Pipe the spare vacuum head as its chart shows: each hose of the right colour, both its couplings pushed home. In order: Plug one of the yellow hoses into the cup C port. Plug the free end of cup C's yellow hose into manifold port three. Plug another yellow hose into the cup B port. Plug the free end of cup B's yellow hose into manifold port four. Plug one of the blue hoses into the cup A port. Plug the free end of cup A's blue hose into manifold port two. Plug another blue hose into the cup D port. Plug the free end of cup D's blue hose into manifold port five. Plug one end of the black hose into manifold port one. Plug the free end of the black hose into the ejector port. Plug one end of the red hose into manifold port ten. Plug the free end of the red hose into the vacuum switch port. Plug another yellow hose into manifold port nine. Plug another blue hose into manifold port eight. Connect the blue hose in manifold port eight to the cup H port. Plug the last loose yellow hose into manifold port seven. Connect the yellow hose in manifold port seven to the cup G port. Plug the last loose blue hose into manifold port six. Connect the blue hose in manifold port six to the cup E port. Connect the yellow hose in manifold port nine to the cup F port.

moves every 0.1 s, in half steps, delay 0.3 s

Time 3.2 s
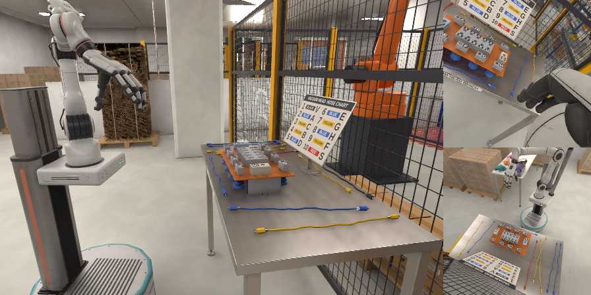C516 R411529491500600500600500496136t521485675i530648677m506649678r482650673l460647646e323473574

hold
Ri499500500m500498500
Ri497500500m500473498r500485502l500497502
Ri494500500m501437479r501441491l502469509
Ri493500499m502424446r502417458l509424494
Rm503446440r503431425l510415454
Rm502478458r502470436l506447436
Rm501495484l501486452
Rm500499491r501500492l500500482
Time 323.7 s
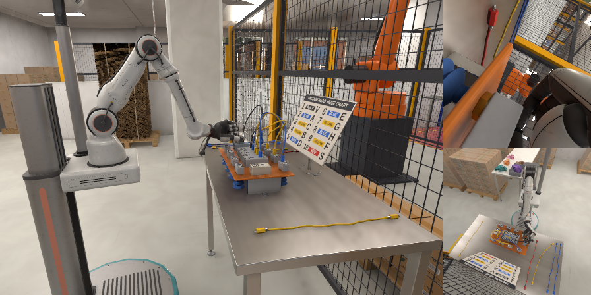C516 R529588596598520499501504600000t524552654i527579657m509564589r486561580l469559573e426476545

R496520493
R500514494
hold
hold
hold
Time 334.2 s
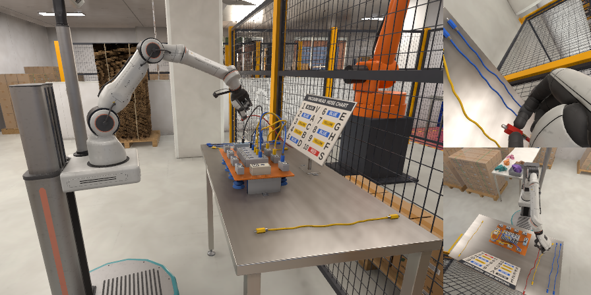C516 R537564633546589497496505600000t525551655i526580657m510562597r486558586l470557578e427479552

R549394495508490479500t502514494i503486492m500500498r500500499l500501499
R534396491506488479500
R506402479503484482500t501514493i502485491r500501499l501500499
R478408469501478488500
R446418456498472493500t501515492i502484490m500501499r500501498l501500499
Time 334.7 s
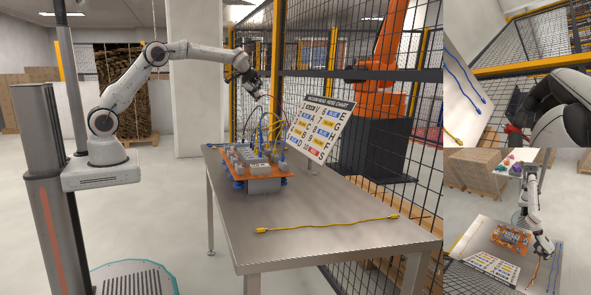C516 R555535635562578507488500599000t526551655i527580657m510562595r486559585l469558577e431482551

R422426445493468496500
R405434440492468500500t501517492i502483490m500501499l500501499
R400444436491470502500
R400454436491470502500t502518491i504482489m500500499l500500499
R396458433491470504500
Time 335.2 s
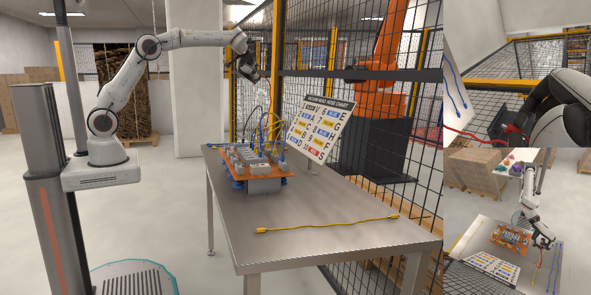C516 R543512625566572522465504593000t525551655i526580657m510563594r486560583l470558576e420471541

R397464431491474504500t502519491i504481488m500500498r499500499l501500499
R398466427491476504500
R401468424493478504500t502520490i504480487r500501498
R403468418493482504500
R411472410493488504500t502520489i504478486m500500499l500501499
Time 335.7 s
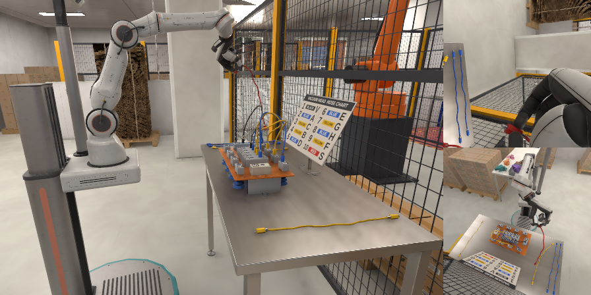C516 R516499608560572534442511580000t525552655i526580657m510563592r486560582l469558574e400462531

R422474403493494504500
R438478391495502505500t502521488i504478485
R452482382496512505500
R472486380496520507500t503522488i505477485m500501499r499501499l500500499
R486488375496528505500
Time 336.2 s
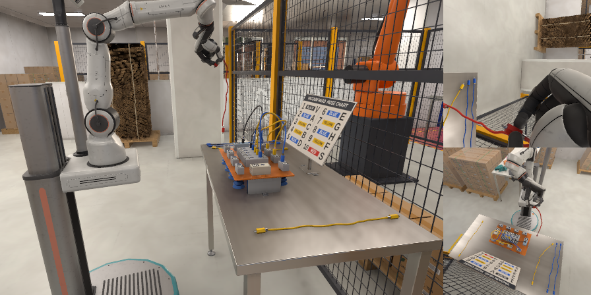C516 R494492587557573538433515572000t525552655i526580657m510563591r486561581l469559573e384459525

R496494376498532506500
R501496378499536504500
R507500373499538504500
R509502374501540502500
R513506375502542501500
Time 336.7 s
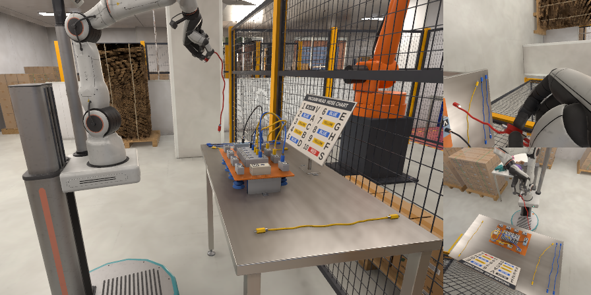C516 R488487551562575525450513585000t525552655i526580657m510564589r485561580l468559572e370459526

R515508375500542500500
R516514378502542501500
R519520376502542499500
R518526378502542499500
R517534382504542499500
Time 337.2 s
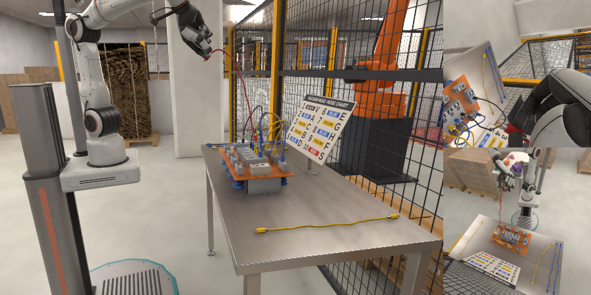C516 R491488517566575504483510598000t525552655i526580657m510564589r485561580l468559572e371459528

R518544387504540499500
R519556389502538499500
R519566395503538497500
R518576399505538497500
R516586409504534499500
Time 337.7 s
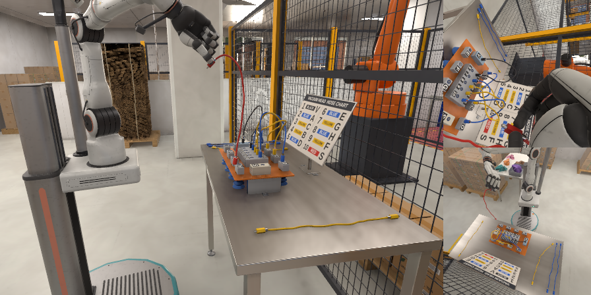C516 R497497484564575485519503598000t525552655i526580657m510564589r485561580l468559572e376459525

R512594422502530499500
R507602448498524499500
R505606476496516499500
R509604513
R512594537496502499500
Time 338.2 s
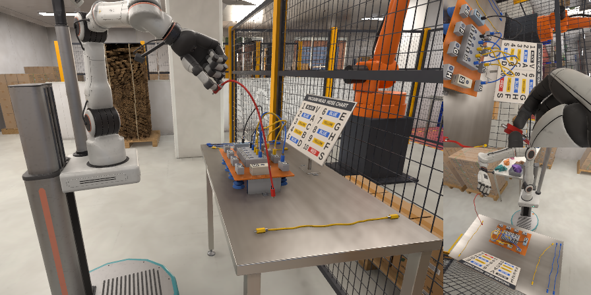C516 R501519459558576471546498589000t525552655i526580657m510564589r485561580l468559572e381459520

R507560533496500499500
R499522516
hold
hold
hold
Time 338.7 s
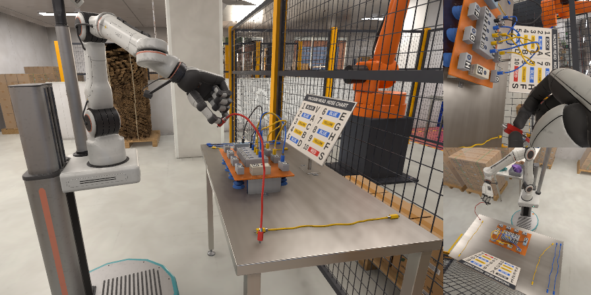C516 R504541462558575467550500586000t525552655i526580657m510564589r485561580l468559572e382459520

R500500500
hold
hold
hold
R520530541499496496500
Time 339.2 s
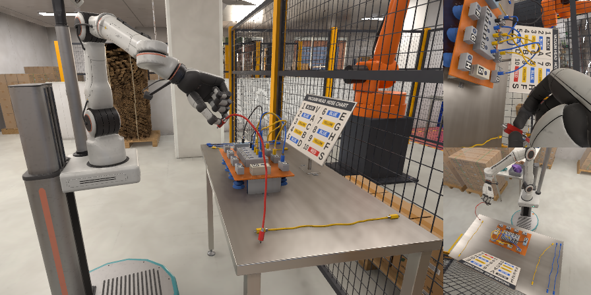C516 R503541462558575467550500586000t525552655i526580657m510564589r485561580l468559572e382459520

R539562582498492491500
R548572601497492489500
R547562605497490489500
R545554606497490489500
R546552609497490489500
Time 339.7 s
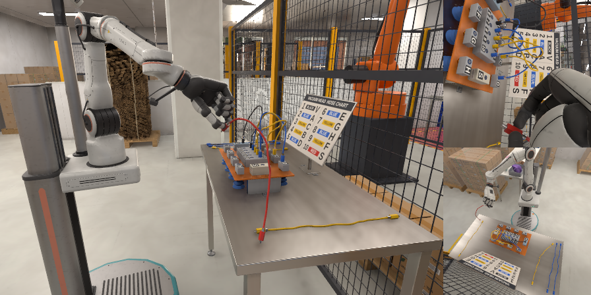C516 R509549473561573468547499588000t525552655i526580657m510564589r485561580l468559572e383459520

R545550611497488489500
R544546608496488491500
R537538598496490491500
R530532585496492493500
R523526567497494495500
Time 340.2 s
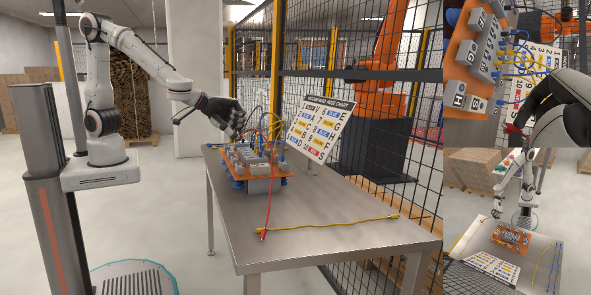C516 R523563501569566471540499592000t525552655i526580657m510564589r485561580l468559572e390460520

R515516548499496496500
R506506524
hold
R498500499
hold
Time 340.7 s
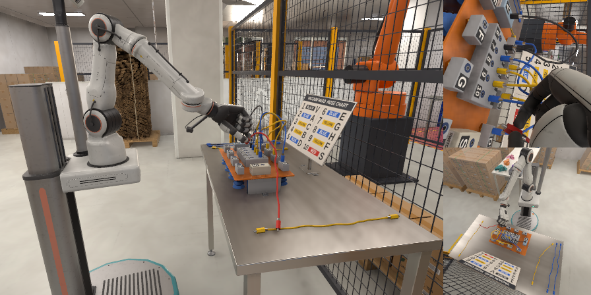C516 R530570519573562471537500593000t525552655i526580657m510564589r485561580l468559572e395461521

R500498500500498500500
R498498499
hold
hold
Rt502521489i505477484r500500499
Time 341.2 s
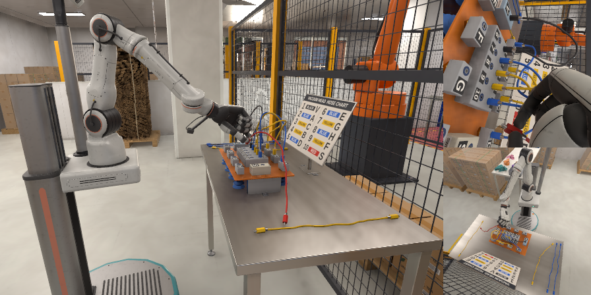C516 R530570520574562472535500594000t525552655i526580657m510564589r485561580l468559572e396461521

hold
R499500504499498496500
R500500508496492491500
R502504515495486482500
R504506522494478471500
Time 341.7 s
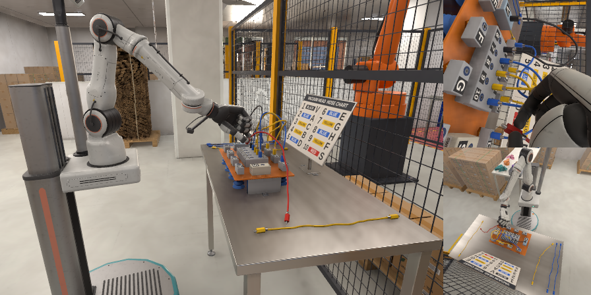C516 R530570520574562473535500594000t525552655i526579657m510564589r485561579l468559572e396461521

R505512526491470464500
R508516531489466459500
R511520534490470462500
R511526534492476469500
R508530529496482478500
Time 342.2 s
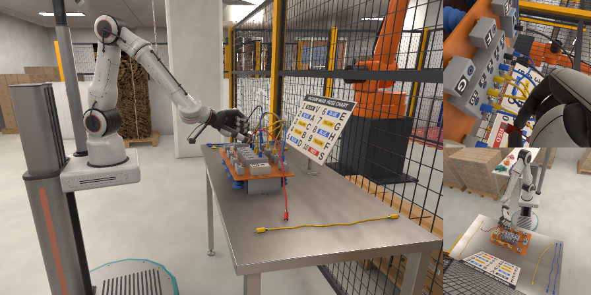C516 R532571526590541485516500599000t525552655i526579657m510564589r485561579l468559572e406464517

R505530518
R502522509
R499510504
hold
hold
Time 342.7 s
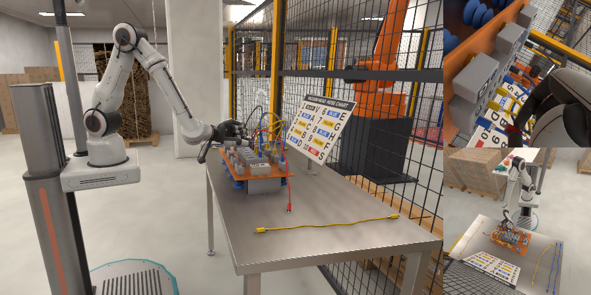C516 R535578534598522498501503600000t525552655i526579657m510564589r485561579l468559572e420471514

hold
hold
R498498501
R497498503
hold
hold
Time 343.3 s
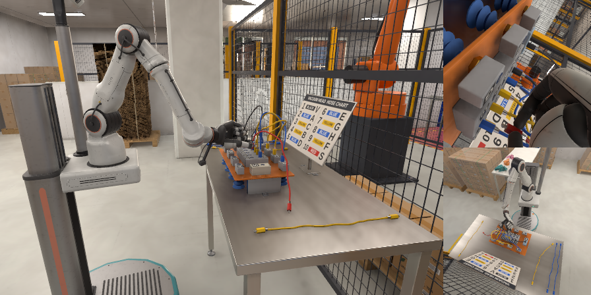C516 R535578534598522499501502600000t525552655i526579657m510564589r485561579l468559572e420471514

hold
R499516498
R499534496
R499534496
R499522498499500498500
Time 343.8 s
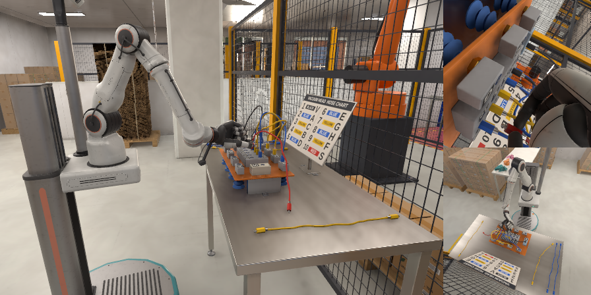C516 R535579535598522499501502600000t525552655i526579657m510564589r485561579l468559572e420471514

R498512499
R498508501t501522488
R498506499
R498504499
R495502496
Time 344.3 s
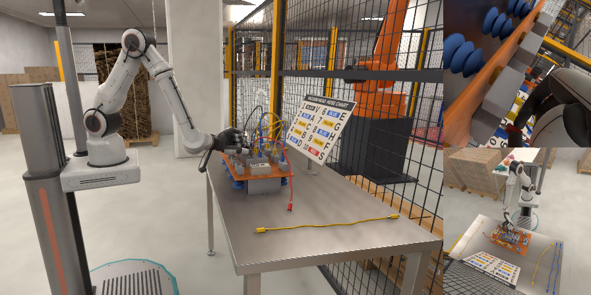C516 R535586534598521499501503600000t525552655i526579657m510564589r485561579l468559572e427475513

R490502497
R494504498
R498506499
R498510499
R496510499
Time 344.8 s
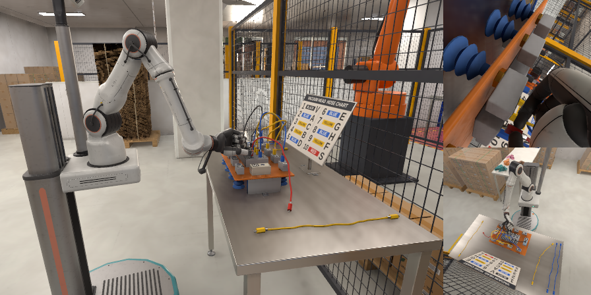C516 R535587534598520499501503600000t525552655i526580657m510564589r485561579l468559572e427475512

R497510497
R497508497
hold
hold
hold
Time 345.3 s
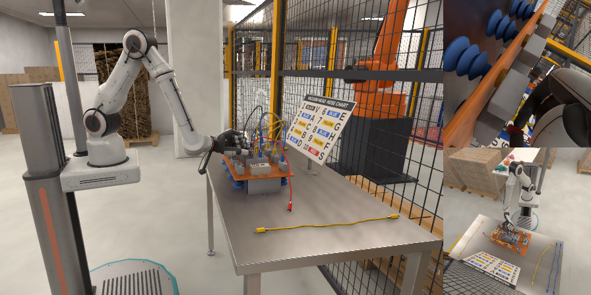C516 R535587534598520499501503600000t523552655i526580657m510564589r485561579l468559572e428476512

hold
R498502499
R502494501
R503488503
R505482504
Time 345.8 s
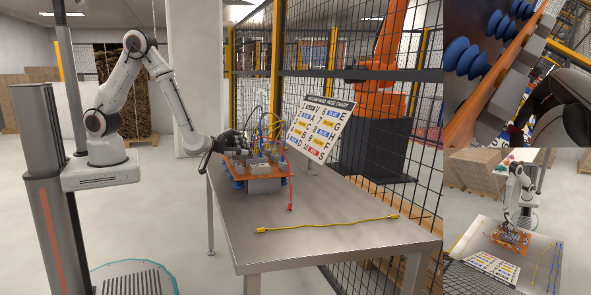C516 R535587534598521499501503600000t523552655i526580657m510564589r485561579l468559572e428476512

hold
hold
hold
R498498499
hold
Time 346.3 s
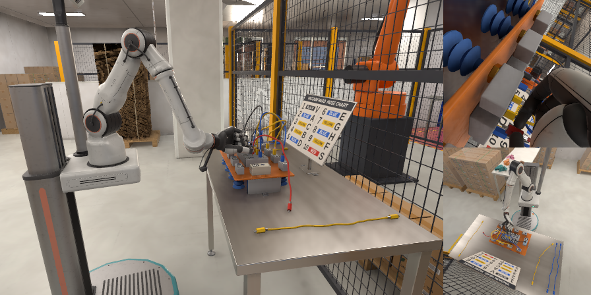C516 R536585534598521499501503600000t523552655i526579657m510564589r485561579l468559572e426474513

R498504501
R497512503
R497512503
R498506499
R494504498
R491504495
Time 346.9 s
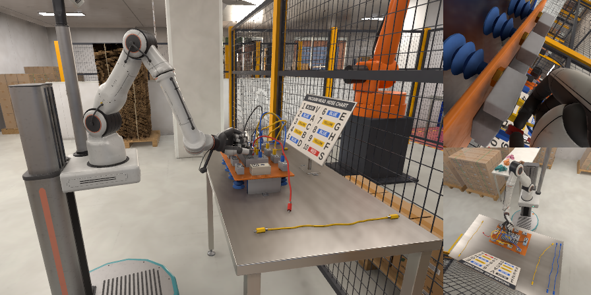C516 R536587535598521499501503600000t523552655i526579657m510564589r485561579l468559572e428475513

R494504498
R498506501t504521489
R498508501
R498510499
hold
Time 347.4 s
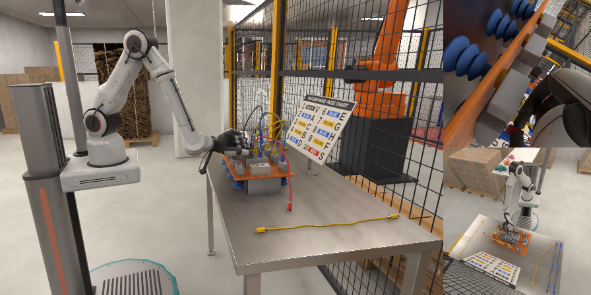C516 R535588534598521499501503600000t523552655i526579657m510564589r485561579l468559572e428476512

hold
hold
hold
hold
hold
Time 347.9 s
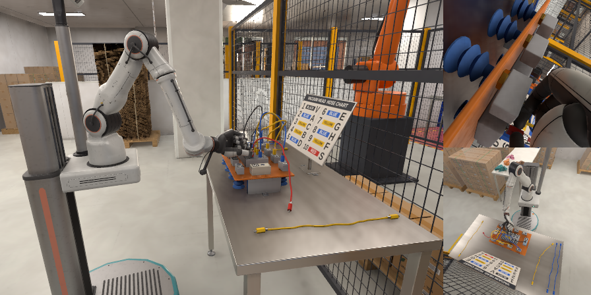C516 R535588534598521499501503600000t523552655i526580657m510564589r485561579l468559572e429476512

R497506497
R495508496
R493510494
R493514494
R497518495
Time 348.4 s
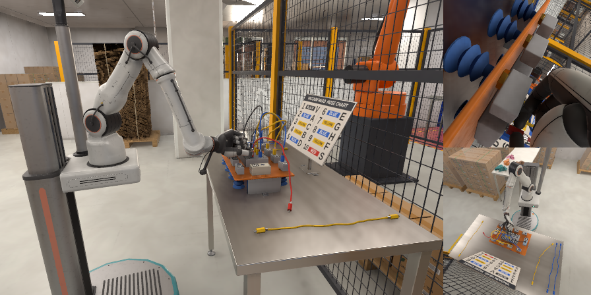C516 R535588534598521499501503600000t523552655i526580657m510564589r485561579l468559572e429476512

R502520499t505521489
R499520498t505522487i505478486
R495518496
R497516497
R499514498
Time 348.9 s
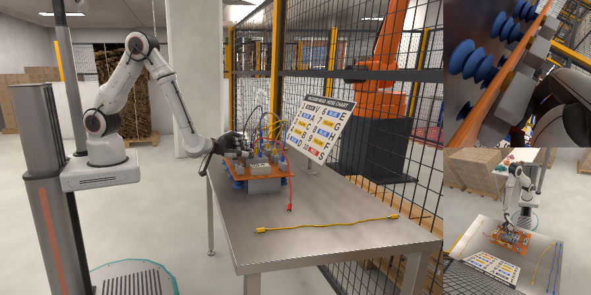C516 R535590534598520499501503600000t522553655i526580657m510564589r485561579l468559572e430477512

hold
hold
R498502499499500502500
R496492501
R496490501
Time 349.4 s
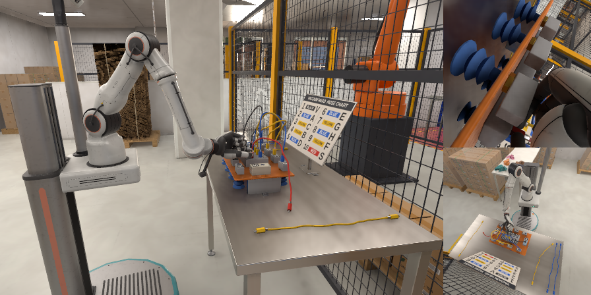C516 R535590534598520499501503600000t521553655i526580657m510564589r485561579l468559572e430478511

hold
hold
hold
hold
hold
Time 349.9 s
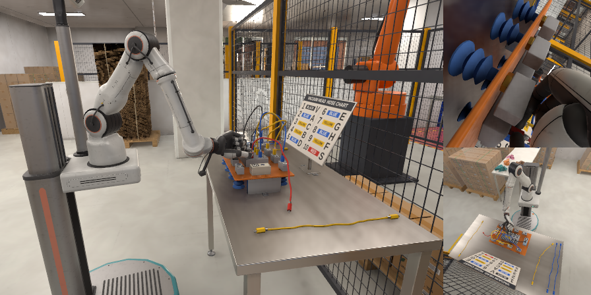C516 R535590534598521499501503600000t523552655i526579657m510564589r485561579l468559572e429477512

hold
hold
R499502498
R501508496
R501512498
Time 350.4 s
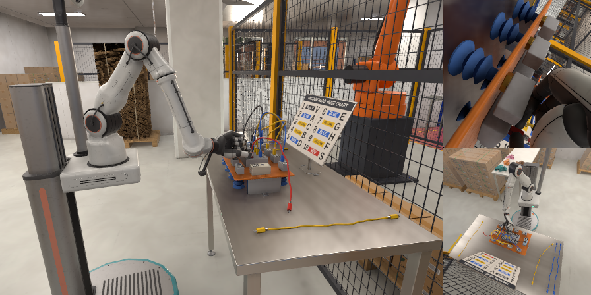C516 R535589534598521499501503600000t523552655i526579657m510564589r485561579l468559572e429477512

R501516498
hold
R497514495
hold
hold
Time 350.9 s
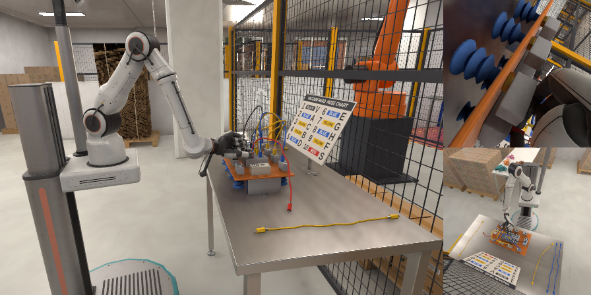C516 R535590534598520499500503600000t522552655i526580657m510564589r485561579l468559572e430478511

hold
hold
hold
R498506499t502512494i502488494
R496498501t499500500i500499500
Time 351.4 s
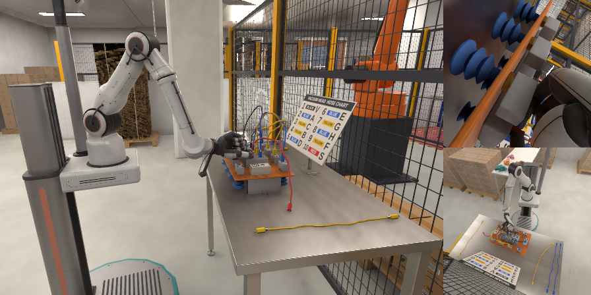C516 R535590534598520499500503600000t522552655i526580657m510564589r485561579l468559572e430478511

R496496501t500499500i500501500
Rt500498500i500502500
Rt500498500i500503500
R496498501t500497500i500503500
R485498500t501492500i499508500m500498506r500497504l501498504
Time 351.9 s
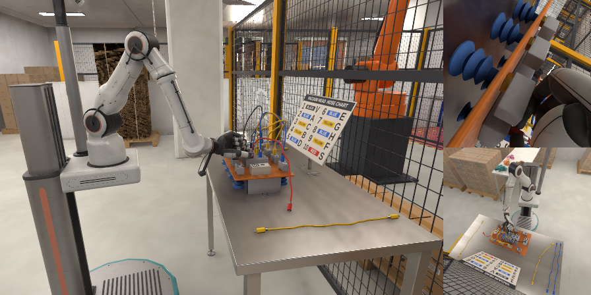C516 R535589534598521499501503600001t522551655i526581657m510564589r485561579l468559572e429477512

R475496501t501490500i498511499m499499508r501496505
R467492499m499500508r500498509l501497508
R465488500501500502500t501497500m499500508r500499505l501500505
R465480500502496507500i500501500m500499507l501499503
R464474502502492515500m500500503r500500503l501500502
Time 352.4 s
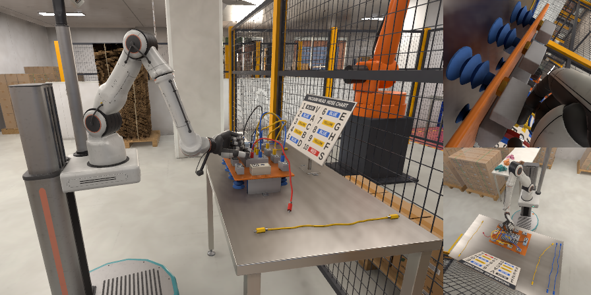C516 R530589534598521499501503600016t523541655i524593656m509563597r486558585l469557577e427475512

R456468510501488525500m500500503r500500503l500500502
R446462520500484535500r500500503l500500502
R442464523499486539500r500500503l500500503
R448470523498488535500
R459478520498490529500m500500501r500500502l501500502
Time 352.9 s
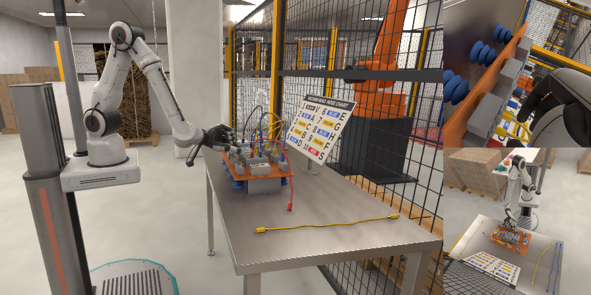C516 R518582537592538508491501600017t524540655i524594656m509562604r486558591l469556582e410466515

R473486513496494520500
R485492508
hold
R500500500501500502500
hold
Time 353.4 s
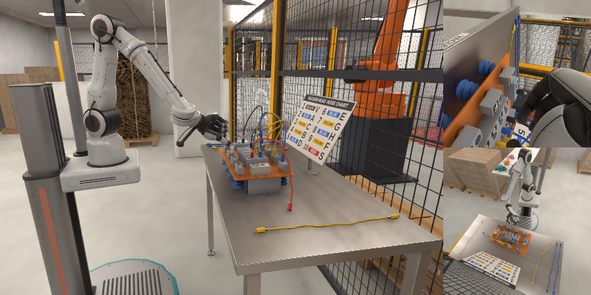C516 R508578542581557513484501599016t524540655i524594656m509562605r486557594l470556585e397461519

hold
hold
R498498499 B500495500
B499486500
B499476500
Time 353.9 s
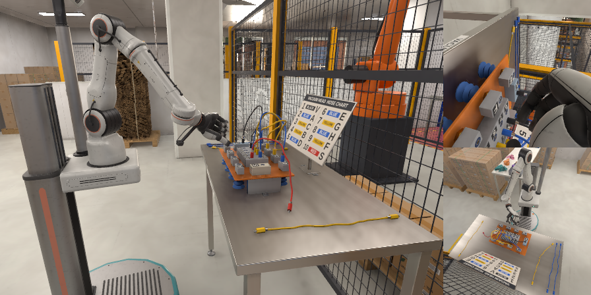C516 R508578542581558513484500599016t524540655i524594656m509562605r486557594l470556585e397461519

B499467500
B498459500
B498452500
B498444500
B497439501
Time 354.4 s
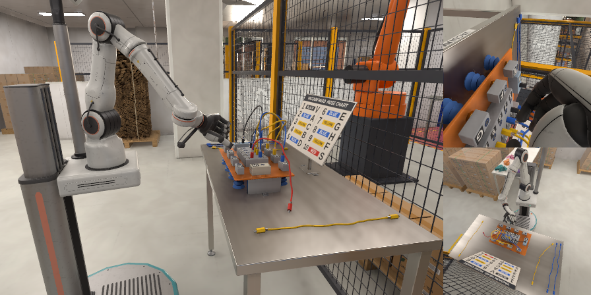C516 R512578529581558513484500599016t524540655i524594656m509562605r486557594l470556585e401461505

B497435501
B497433500
B497432500
B497433500
B497434500
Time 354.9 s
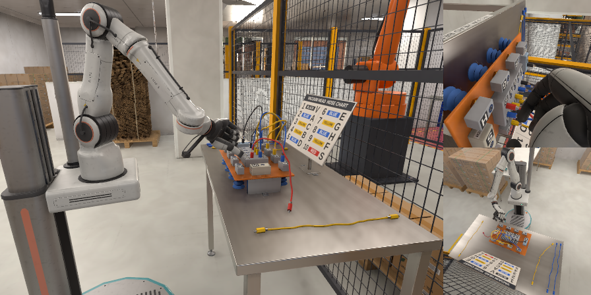C516 R522578496581557513484500599016t524540655i524594656m509562605r486557594l470556585e411461473

B497437500
B497442500
B498448500
B498455500
B498463500
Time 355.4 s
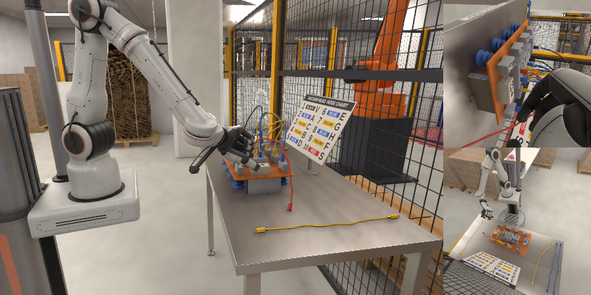C516 R531578466581558514484500599016t524540655i524594656m509562605r486557594l470556585e419461446

B499471500
B500481500
B500491500
hold
hold
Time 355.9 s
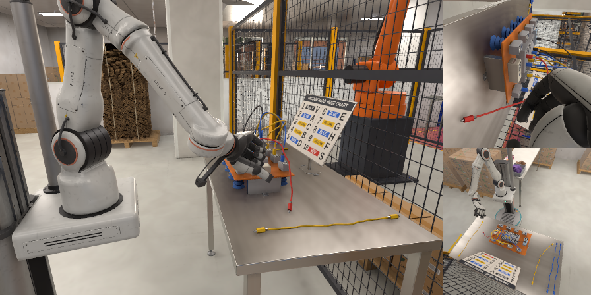C516 R537578445581558514483499599016t524540655i524594656m509562605r486557594l470556585e426461422

hold
hold
R506498502499490504500
R514498502497480510500
R526496503496470515500
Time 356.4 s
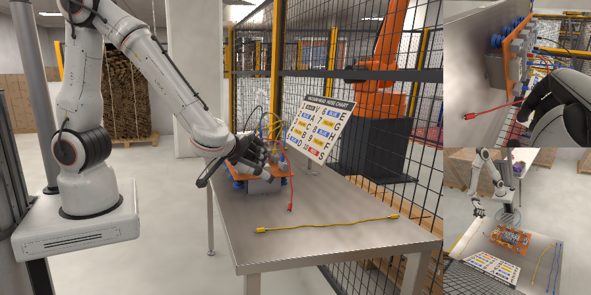C516 R537578445581558514484500599016t524540655i524594656m509562605r486557594l470556585e426461421

R532494505493460519500
R538494507489454524500
R541496508484452527500
R539494509482452526500
R538494513480452526500
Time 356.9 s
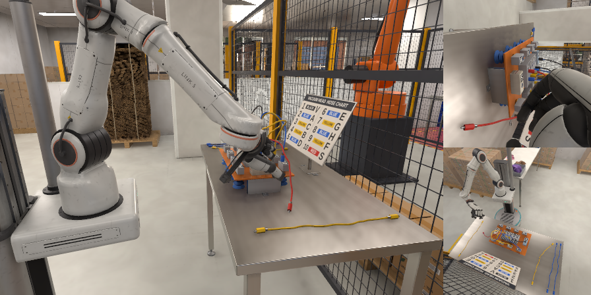C516 R543578447564570533454501589016t524540655i524594656m509562605r486557594l470556585e441467418

R534494512479456523500
R530496513480462519500
R522496510484470514500
R514498508487480509500
R507498506493490504500
